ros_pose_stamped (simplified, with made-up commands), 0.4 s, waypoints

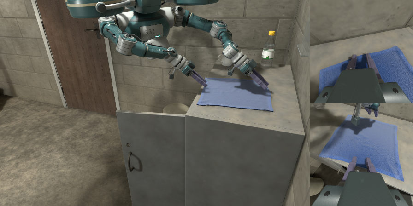R 337 190 945, 34 66 -67, 89 -46 0, 30. L 508 417 951, 61 47 -64, 61 -79 0, 30. Camera 1237 -397 1435, -82 29 -49, 36 93 -7
right_pose: {position: {x: 0.3372, y: 0.1900, z: 0.9454}, orientation: {x: -0.781, y: -0.475, z: -0.348, w: 0.209}}
right_gripper: {position: 0.0298}
left_pose: {position: {x: 0.5075, y: 0.4170, z: 0.9507}, orientation: {x: -0.858, y: -0.290, z: -0.401, w: 0.137}}
left_gripper: {position: 0.0299}

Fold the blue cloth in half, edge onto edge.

right_pose: {position: {x: 0.3382, y: 0.1913, z: 0.9423}, orientation: {x: -0.780, y: -0.475, z: -0.348, w: 0.209}}
left_pose: {position: {x: 0.5168, y: 0.4234, z: 0.9415}, orientation: {x: -0.858, y: -0.290, z: -0.401, w: 0.136}}
